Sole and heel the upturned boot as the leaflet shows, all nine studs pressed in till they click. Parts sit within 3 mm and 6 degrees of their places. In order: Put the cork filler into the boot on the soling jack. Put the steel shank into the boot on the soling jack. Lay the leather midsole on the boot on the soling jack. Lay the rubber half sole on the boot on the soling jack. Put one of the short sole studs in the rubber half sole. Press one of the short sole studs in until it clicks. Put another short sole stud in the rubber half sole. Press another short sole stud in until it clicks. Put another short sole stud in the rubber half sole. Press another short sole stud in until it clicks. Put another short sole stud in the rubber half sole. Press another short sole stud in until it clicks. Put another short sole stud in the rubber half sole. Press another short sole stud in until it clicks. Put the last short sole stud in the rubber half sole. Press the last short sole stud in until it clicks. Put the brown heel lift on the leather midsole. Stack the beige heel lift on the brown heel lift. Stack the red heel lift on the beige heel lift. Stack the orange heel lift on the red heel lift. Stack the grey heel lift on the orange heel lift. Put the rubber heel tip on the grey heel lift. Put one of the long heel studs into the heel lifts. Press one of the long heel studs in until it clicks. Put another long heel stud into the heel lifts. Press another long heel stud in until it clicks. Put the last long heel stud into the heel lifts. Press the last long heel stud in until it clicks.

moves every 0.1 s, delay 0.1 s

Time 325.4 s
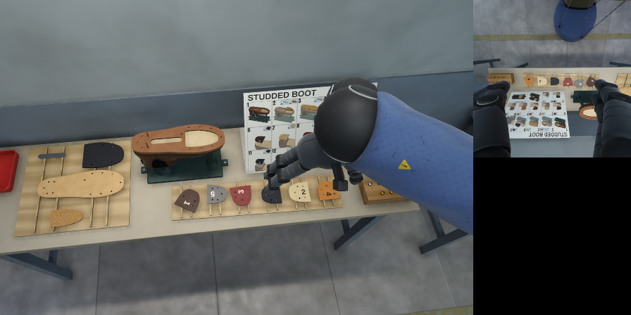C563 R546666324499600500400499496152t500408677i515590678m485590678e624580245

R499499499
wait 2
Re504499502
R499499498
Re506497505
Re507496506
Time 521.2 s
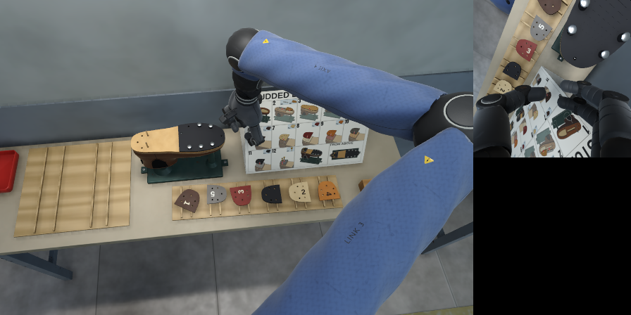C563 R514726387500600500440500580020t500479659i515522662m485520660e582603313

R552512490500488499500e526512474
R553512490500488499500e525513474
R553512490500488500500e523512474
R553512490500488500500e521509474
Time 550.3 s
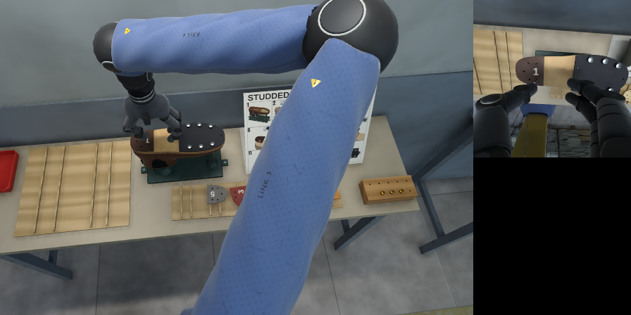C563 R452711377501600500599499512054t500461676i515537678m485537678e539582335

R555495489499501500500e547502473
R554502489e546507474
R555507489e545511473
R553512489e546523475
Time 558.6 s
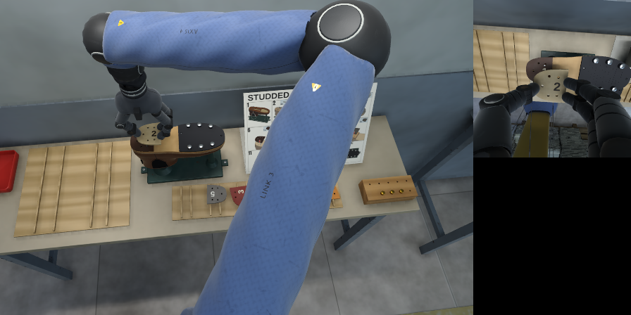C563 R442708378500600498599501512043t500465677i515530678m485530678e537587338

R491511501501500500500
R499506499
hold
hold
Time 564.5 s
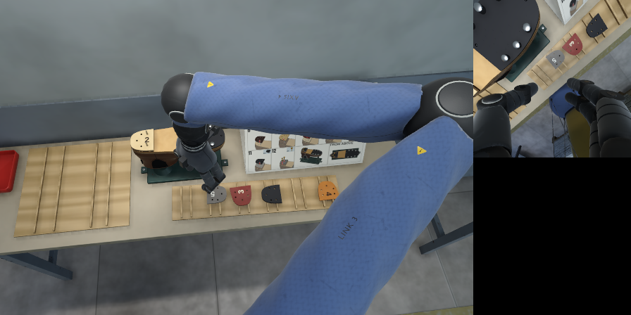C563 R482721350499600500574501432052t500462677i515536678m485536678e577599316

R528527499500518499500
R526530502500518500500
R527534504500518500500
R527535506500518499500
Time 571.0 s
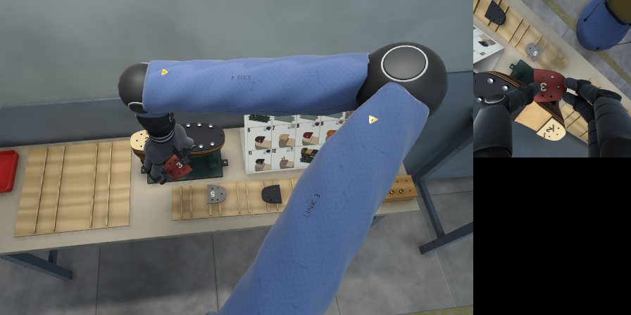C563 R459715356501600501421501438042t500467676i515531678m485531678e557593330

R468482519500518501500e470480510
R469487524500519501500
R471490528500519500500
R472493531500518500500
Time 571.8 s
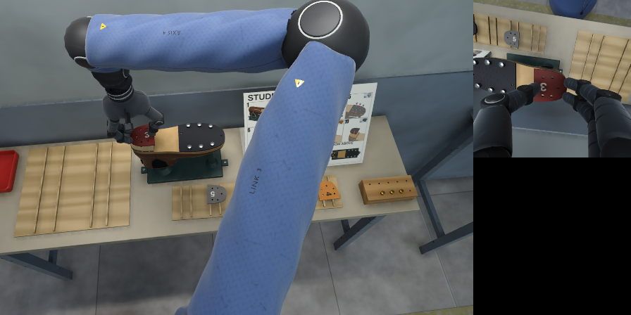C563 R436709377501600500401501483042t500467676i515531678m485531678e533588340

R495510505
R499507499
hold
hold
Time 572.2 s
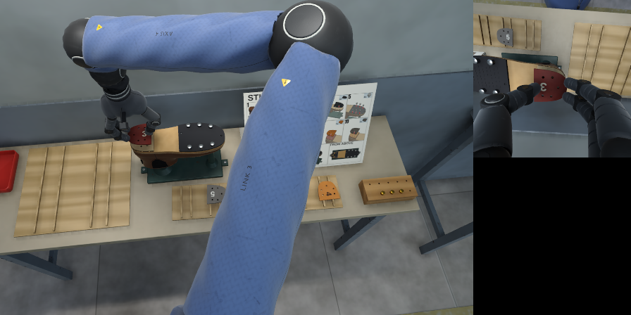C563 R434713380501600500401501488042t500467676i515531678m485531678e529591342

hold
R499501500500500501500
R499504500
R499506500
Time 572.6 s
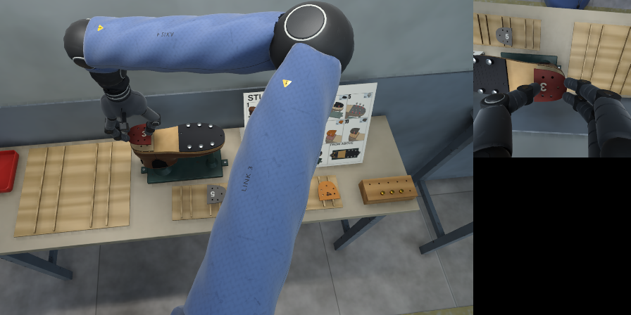C563 R434713380500600500401500488042t500467676i515531678m485531678e530592342

R499506499
R499506498
R499505498
hold
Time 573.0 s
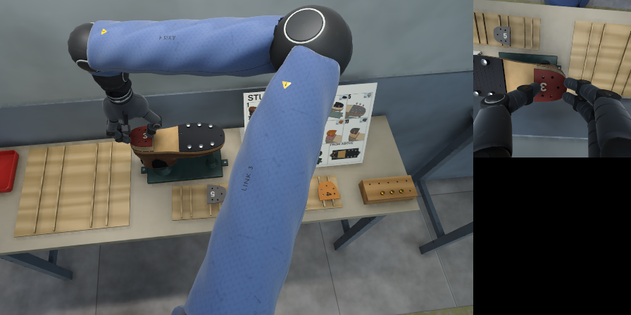C563 R434717380500600500401500488042t500467676i515531678m485531678e530594343

hold
hold
R499502499
R499505499
R499507499
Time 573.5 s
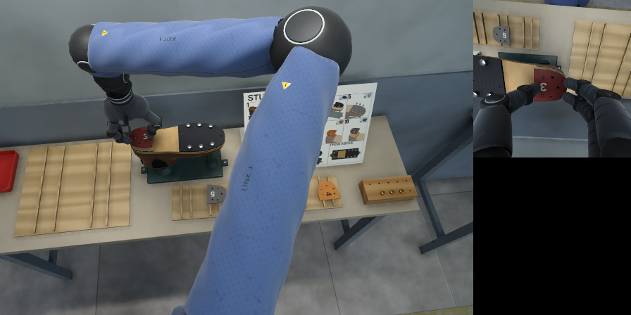C563 R434718380500600500401500488042t500467676i515531678m485531678e530595344

R499506499
hold
hold
hold
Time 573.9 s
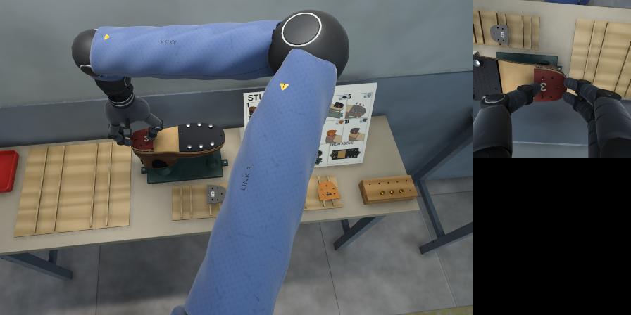C563 R434720380500600500401500488042t500467676i515531678m485531678e530597344

hold
R499499499t500508498m500494498
Rt500505499i500497499m500496499
R499498499t500499500i500501500m500501500
Rt500496500i500505500m500505500
Rt500495500
hold
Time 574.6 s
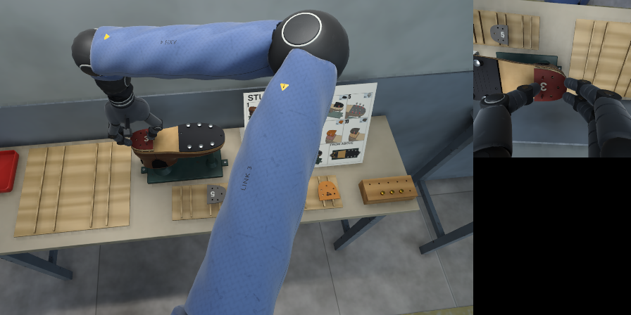C563 R434720380500600500401500488044t500466676i515532678m485532678e530597344

hold
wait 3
R499497499
R499493499e500497499
R499488498e500494498
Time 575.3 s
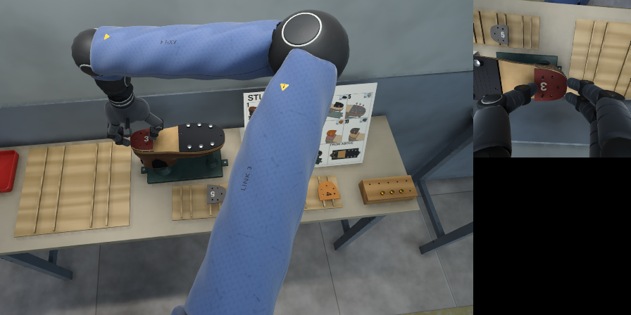C563 R434720380500600500401500488052t500462676i515536678m485536678e530596344

R499485498e501492497
R499485499
R499491499
hold
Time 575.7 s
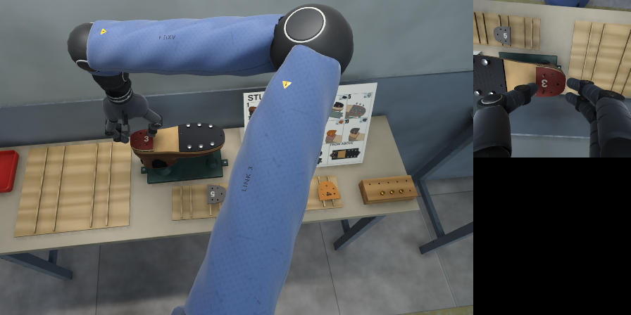C563 R434715380500600501401500488052t500462676i515536678m485536678e530593343

hold
R504498498500499500500
R511497497500497500500
R523495495500493500500
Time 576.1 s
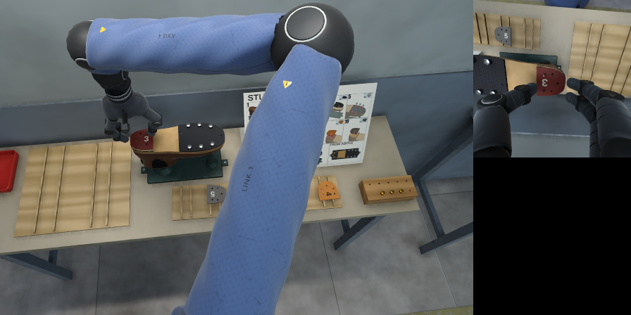C563 R435714380500600500401500487052t500462676i515536678m485536678e531592342

R535493494500490500500
R545493493500487500500e539495481
R551494491500485500500e542495477
R553495491500484499500e544498475
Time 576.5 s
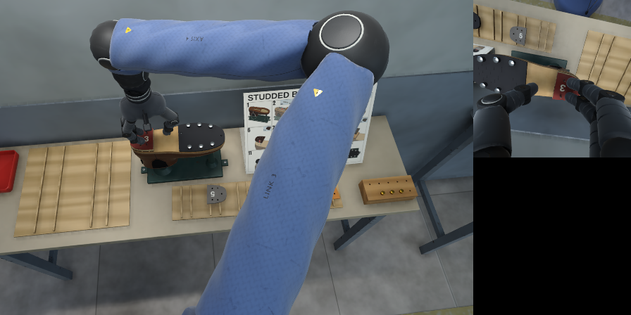C563 R449713378500600500403500474052t500462676i515536678m485536678e543591336

R553498491500484499500e542502475
R553501492500484499500e542504474
R553505491499484499500e541508474
R554508491499484499500e539509473
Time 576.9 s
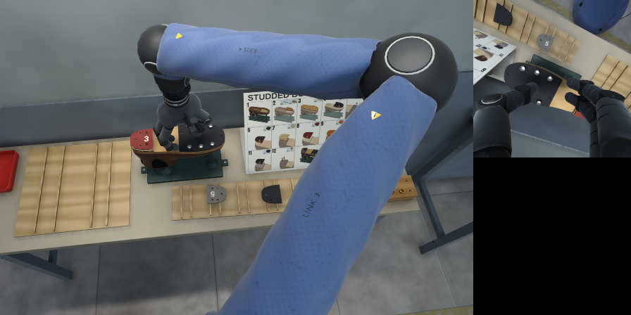C563 R475712375500600501414500449052t500462676i515536678m485536678e566591322

R553510492500484499500e538510472
R552513491500484499500e536512472
R551516491500484499500e534515473
R550519492500485499500e532515473
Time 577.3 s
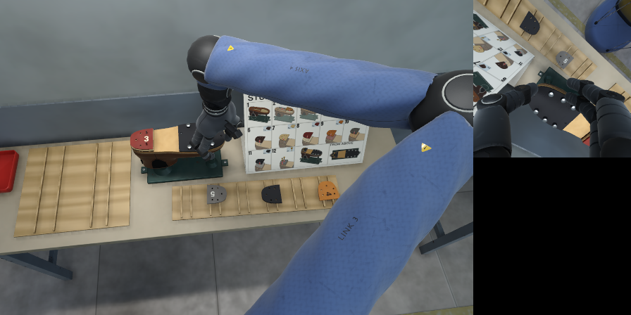C563 R498718372500600500429500430052t500462676i515536678m485536678e582596310

R549521492500485499500e531518473
R549522492500485499500e529519473
R548522492501485499500e529525472
R549522492501484500500e530532470
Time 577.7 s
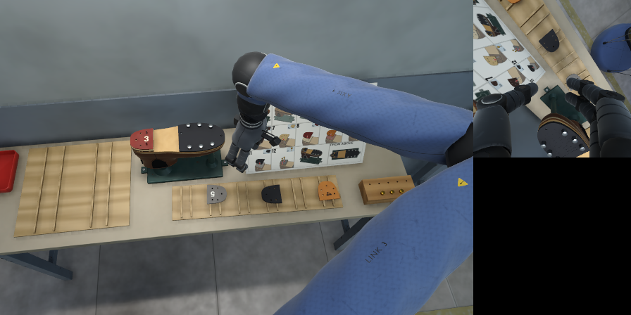C563 R516726370500600500444500417052t500462676i515536678m485536678e592601302

R549522491500484500500
R549522491500485499500
R548522492501485499500e520527473
R549522492501484499500e520527471
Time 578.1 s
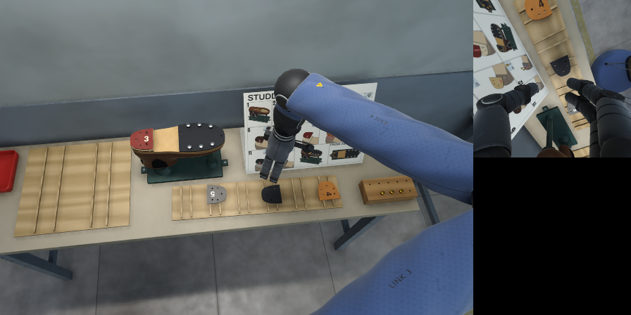C563 R538736367499600500464499407052t500462676i515536678m485536678e603612289

R549522491501484499500e518522471
R549522492501485499500e515524474
R549522491500485499500e514523475
R549523491500485499500e511518478
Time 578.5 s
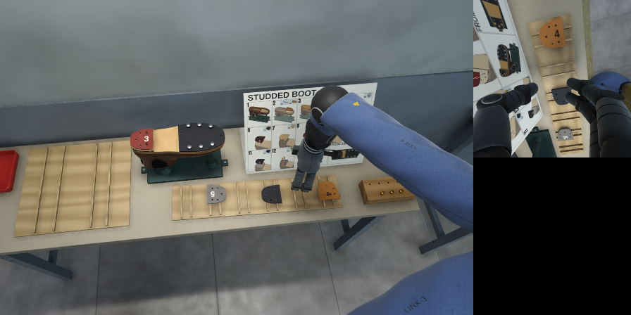C563 R559746364499600500487500401052t500462676i515536678m485536678e611622276

R548523492501485499500e509513480
R539524494501487499500e507515486
R528523495501491499500e504516492
R516520496500495499500e502514498
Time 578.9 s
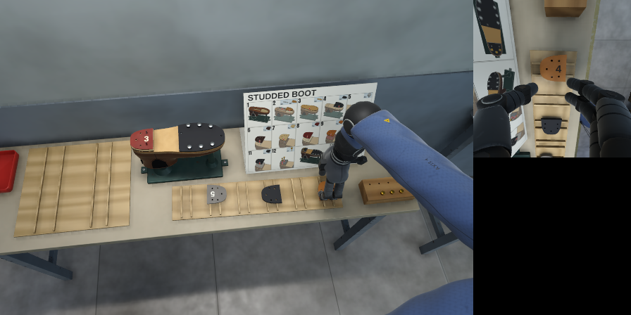C563 R578757362500600500508500400052t500462676i515536678m485536678e615629268

R506514498
R500506499
R498500499501500500500
hold
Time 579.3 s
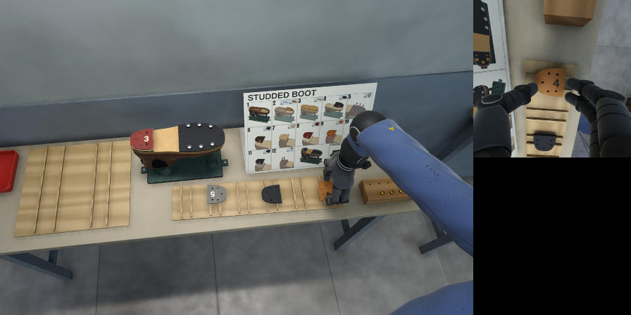C563 R583764361500600500513500401052t500462676i515536678m485536678e616633267

hold
R499502500
R498507501
R498510500
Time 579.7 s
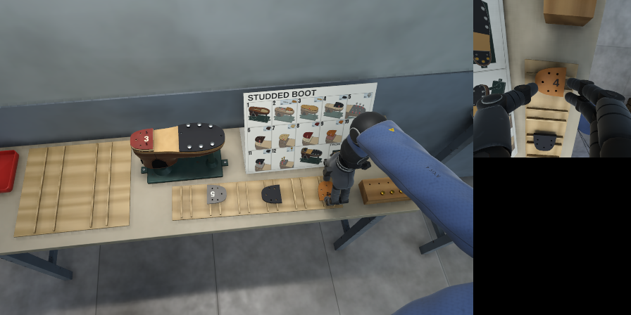C563 R583765361500600500513500401052t500462676i515536678m485536678e616633268

R499509499
R500504499
hold
hold
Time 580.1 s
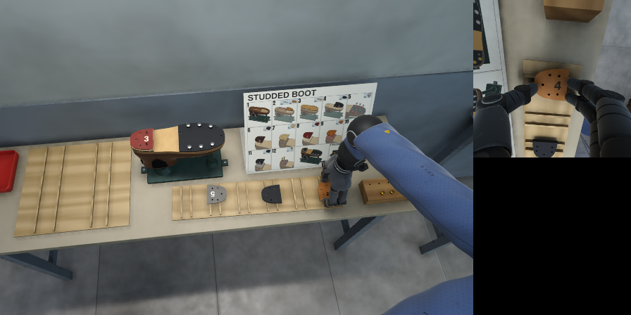C563 R582769361500600500513500401052t500462676i515536678m485536678e615634269

Rt500504500i500496500m500496500
Ri500495500m500495500
Rt500504500m500495500
Rt500504500i500495500m500495500
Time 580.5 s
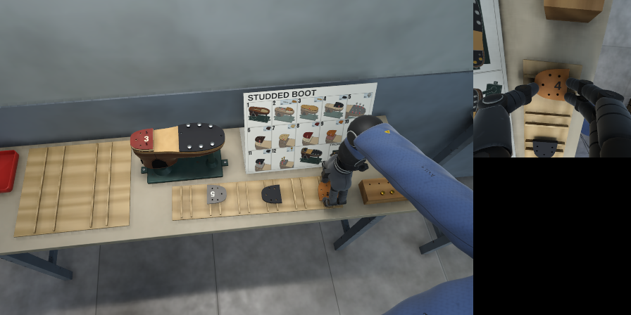C563 R582769361500600500513500401047t500464676i515534678m485534678e615634269

Rt500504500i500495500m500495500
Rt500499500i500495500m500495500
Ri500495500m500495500
Rt500501500i500499500m500499500
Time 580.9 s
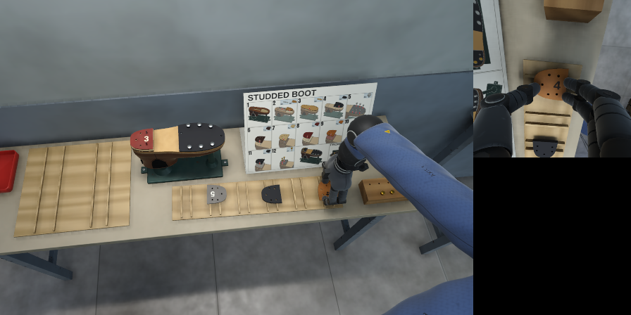C563 R582768361500600500513500401042t500466677i515530678m485530678e615634269

Rt500506499i500498499m500498499
Rt500509498i500496498m500496498
Rt500510497i500495498m500494498
R499496498t500510498
R499492498
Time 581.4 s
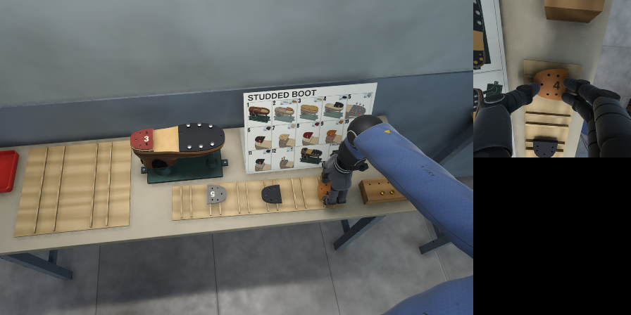C563 R582768362500600500513500401042t500466677i515530678m485529678e615634269

R499485499
R499481499
R498483500
R498489499
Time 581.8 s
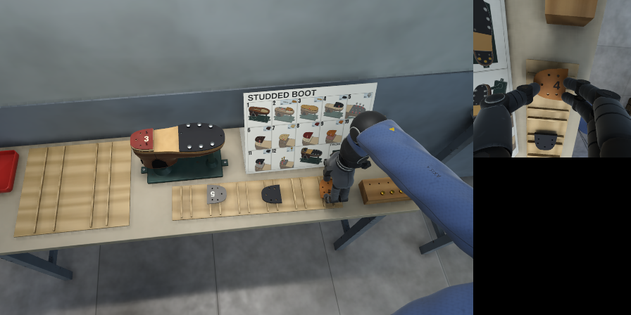C563 R583763361500600501513501401041t500466677i515530678m485530678e616633267

R499494499
hold
hold
hold
R494495499500499500500
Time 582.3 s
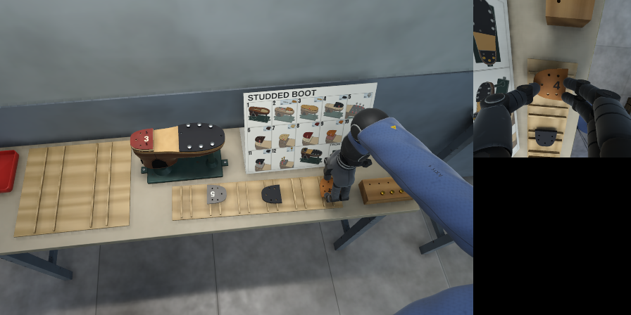C563 R582761361500600500513500401041t500466677i515530678m485530678e616633266

R488492500500497500500
R477486500500493500500
R468481500500490500500
R458476501500487500500
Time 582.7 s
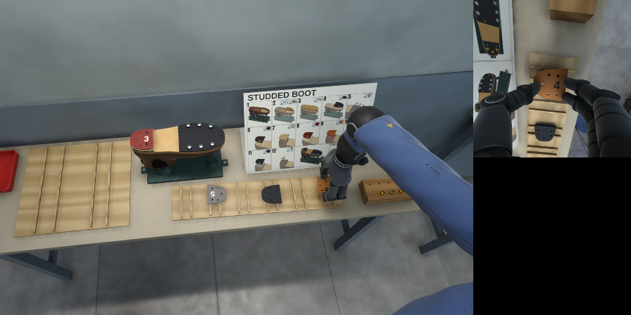C563 R578759361500600500518500402041t500466677i515530678m485530678e616632267

R453474501500486500500e491490519
R450473501499485500500
R449472502499484500500
R450472501499484501500
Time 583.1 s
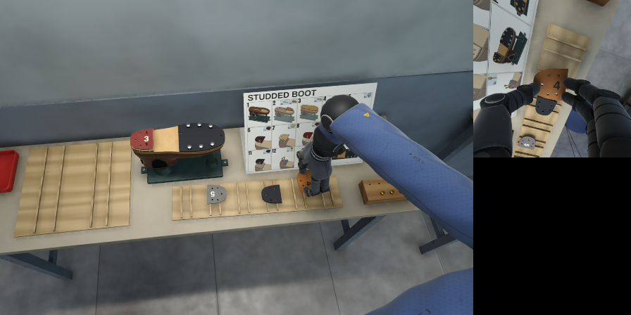C563 R559749362500600500537500407041t500466677i515530678m485530678e613628274

R451472501499485501500
R451472501500485501500e486485524
R449473501500484500500e484483527
R449472501499484500500
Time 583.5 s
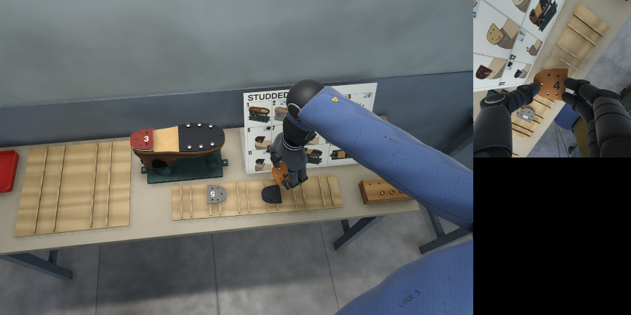C563 R539738363500600500557500418041t500466677i515530678m485530678e607623284

R450472501499485501500
R450472501500485501500e478480528
R450473501500485501500e475469528
R450473502499484501500e470460529
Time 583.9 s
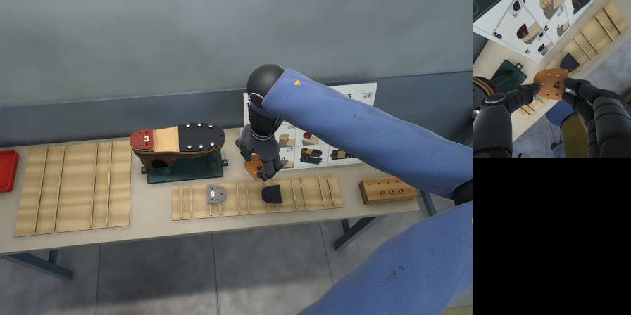C563 R515725363500600500576500435041t500466677i515530678m485530678e596611300

R449473502499484501500e469465528
R449474503500484500500e469475528
R448477504500484500500e469482528
R448481506500484501500e466484528
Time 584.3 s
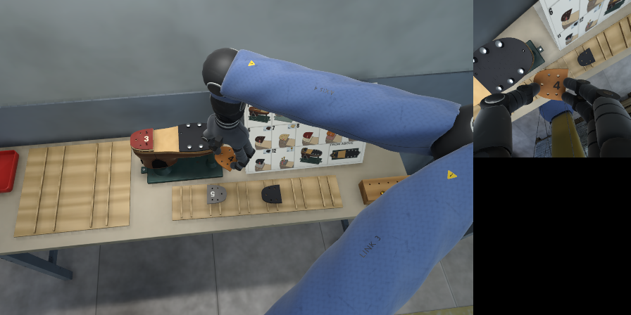C563 R497716364500600500588500452041t500466677i515530678m485530678e585600309

R447482508500484501500e464485528
R447485510500484501500e461487528
R446488512500484501500
R446492514500485501500
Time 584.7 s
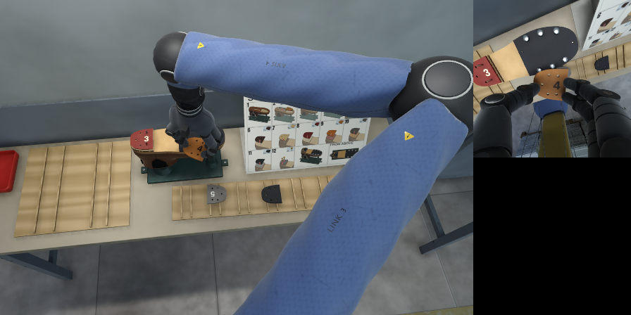C563 R475709368499600499597500474041t500466677i515530678m485530678e568592322

R447495515500485501500
R447498516500484501500e454496526
R448500516501485501500e453496524
R455506514501487500500
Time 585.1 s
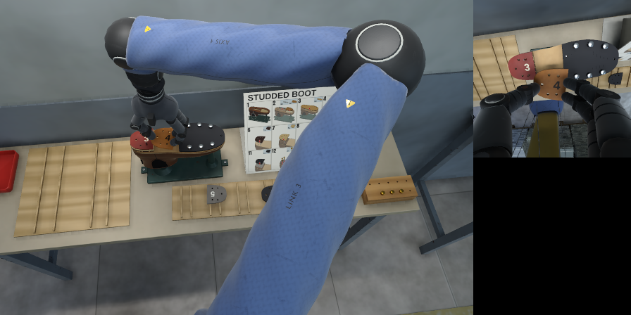C563 R452707374499600498600501497041t500466677i515530678m485530678e548589333

R465511511501490501500
R480513506501494501500
R493510502
R499506498
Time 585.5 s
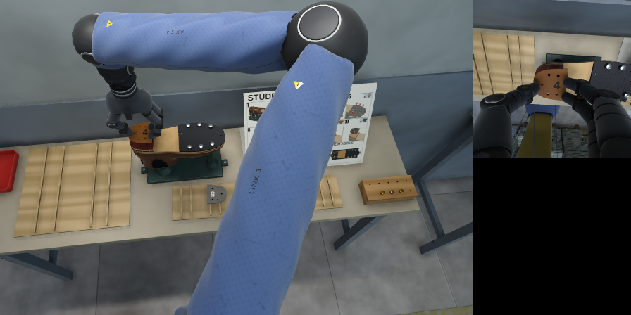C563 R437711380499600498599501512041t500466677i515530678m485530678e534590341

hold
hold
hold
R498501499
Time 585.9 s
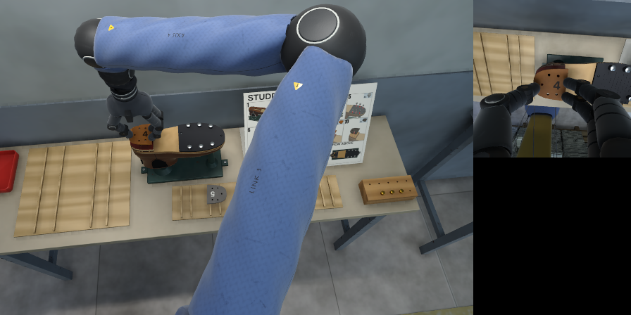C563 R437713379499600499599502512041t500466677i515530678m485530678e534592341

R497503499500500499500
R498504499
R498504499
R499504499
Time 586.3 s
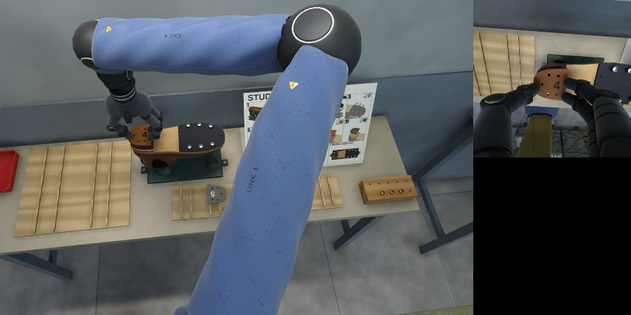C563 R436715380499600499599501513041t500466677i515530678m485530678e532592342

R499504499
hold
hold
hold
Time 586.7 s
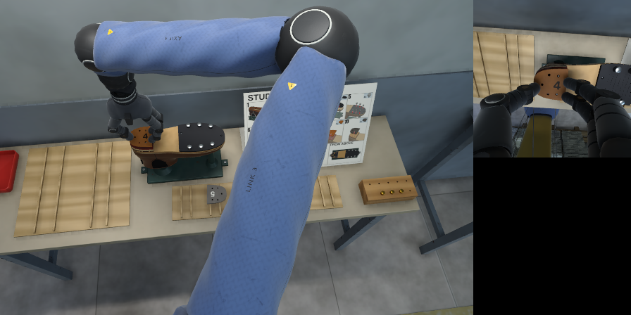C563 R436717380499600499599501512041t500466677i515530678m485530678e532594342

R499501499
R499503499
R499504498
R499503498
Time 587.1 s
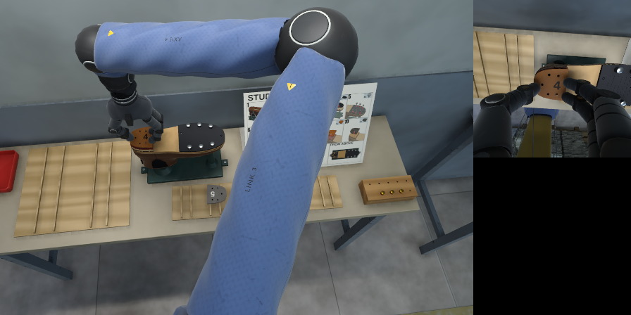C563 R436718380499600499599501512041t500466677i515530678m485530678e532594342

hold
R499500499
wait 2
R499498499
Rt500506498i500496499m500496499
Rt500501499i500501500m500501500
R499498499t500497500i500505500m500505500
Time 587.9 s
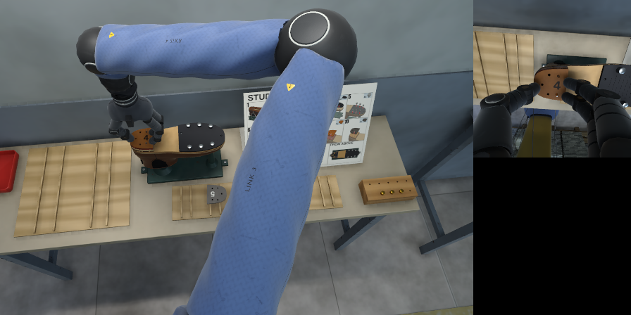C563 R436719380499600499599501512041t500466677i515530678m485530678e532595343

Ri500505500m500506500
Ri500505500
Ri500502500m500502500
hold
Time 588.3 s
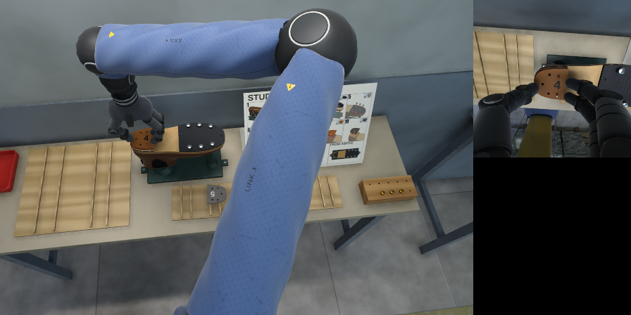C563 R436719380499600499599501512049t500464677i515535678m485535678e532595343

hold
R499498498
R499497498
R499492499
R499488499
R499485499
